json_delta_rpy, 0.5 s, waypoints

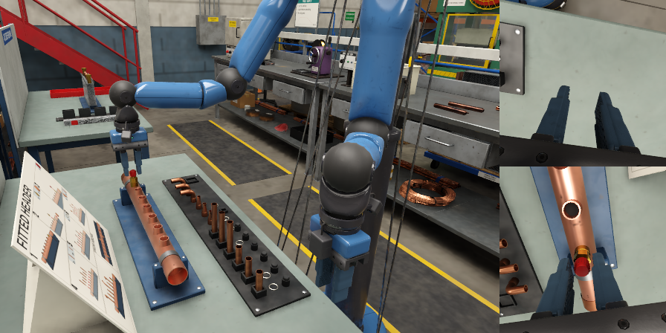R 591 -176 129, 0 0 -100, 100 7 0, 25. L 320 456 128, 0 0 -100, -9 100 0, 32. Base. Camera 647 860 555, -36 -85 -38, -93 38 2

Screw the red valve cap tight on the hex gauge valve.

{"right": {"position": {"x": -0.5, "y": 0.1, "z": 0.4}, "rotation": {"roll": 0.0, "pitch": -0.3, "yaw": 60.0}}, "left": {"position": {"x": -0.2, "y": -0.2, "z": 0.0}}, "base": {"forward": -0.2, "left": 0.0, "turn_left": 0.0}}
